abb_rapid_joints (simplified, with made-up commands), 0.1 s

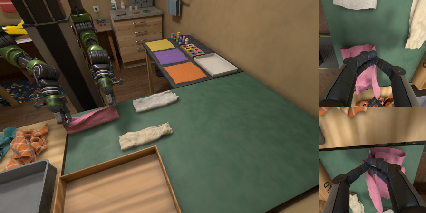R joints -39 6 79 -39 -51 -124, 514 44 76, 17 0 -98, -98 1 -17, 0, tips 0 -15 143, 12 -3 144, -12 -3 144. L joints 9 -11 101 13 -41 162, 494 270 93, 18 0 -98, 98 -4 18, 0, tips 0 4 144, 12 0 146, -12 -3 146. Torso joints 752. Base. Camera 1090 342 600, -68 21 -70, 33 94 -4
T_ROB_R: MoveAbsJ [-39.2,6.4,79.5,-39.3,-50.5,-124.4], v10, fine, tool0;
T_ROB_R: g_MoveTo 0.0;
T_ROB_R: Set_thumb [0.0,-15.1,143.0];
T_ROB_R: Set_index [11.5,-2.7,143.9];
T_ROB_R: Set_middle [-11.5,-2.6,144.5];
T_ROB_L: MoveAbsJ [9.4,-11.0,101.0,13.2,-41.0,161.9], v10, fine, tool0;
T_ROB_L: g_MoveTo 0.0;
T_ROB_L: Set_thumb [0.0,3.9,143.9];
T_ROB_L: Set_index [11.5,-0.1,145.7];
T_ROB_L: Set_middle [-11.5,-3.0,146.3];
Set_torso [752.2];
Set_base [0.0,0.0,0.0];

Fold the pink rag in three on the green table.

T_ROB_R: MoveAbsJ [-40.0,5.3,80.8,-40.4,-50.8,-123.4], v60, fine, tool0;
T_ROB_R: Set_thumb [0.0,5.8,132.9];
T_ROB_R: Set_index [11.5,-17.4,135.5];
T_ROB_R: Set_middle [-11.5,-18.5,135.1];
T_ROB_L: MoveAbsJ [9.8,-12.7,102.3,14.0,-40.1,161.1], v80, fine, tool0;
T_ROB_L: Set_thumb [0.0,-20.3,128.5];
T_ROB_L: Set_index [11.5,18.9,134.6];
T_ROB_L: Set_middle [-11.5,17.9,134.1];
Set_base [0.0,-0.1,0.0];
